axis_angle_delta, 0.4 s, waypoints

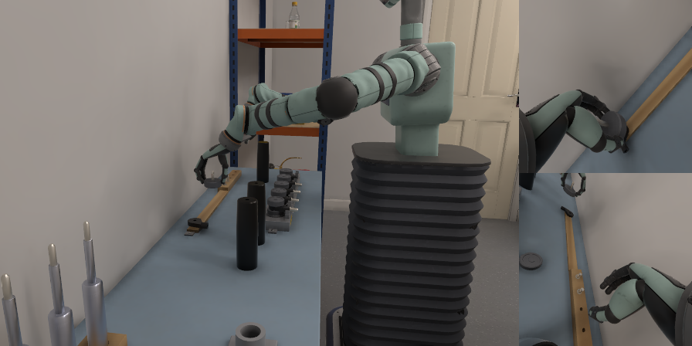R 590 -154 170, -1 0 -100, 74 68 -1, 34, tips 13 16 105, 18 62 105, 3 63 105. L 583 282 137, 1 1 -100, -100 7 -1, 43, tips 13 -12 104, 18 -66 105, 3 -67 105. Base. Camera 285 1375 451, 14 -96 -25, -99 -15 1

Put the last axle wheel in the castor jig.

right position: 1.9 -1.1 0.0; rotation: 0.01 -0.05 1.00 7.3; gripper: 3.4; thumb: 0.0 0.0 0.0; index: 0.1 0.0 0.1; middle: 0.0 0.0 0.1
left position: -3.9 -10.6 2.5; rotation: -0.01 0.02 -1.00 21.4; gripper: 2.9; thumb: 0.1 -1.9 -0.3; index: 0.0 1.2 -0.2; middle: 0.1 0.8 -0.2
base: 0.0 0.0 0.0
